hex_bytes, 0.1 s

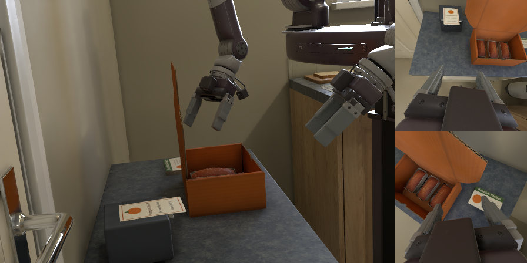R -11 266 1233, -45 79 -42, -71 -2 71, 94. L 207 225 876, -71 70 3, 5 0 100, 78. Base. Camera 398, -2 23 97, 100 9 0

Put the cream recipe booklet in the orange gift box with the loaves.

77C8F57EC8C984A7270118008008008008008002C1800800800
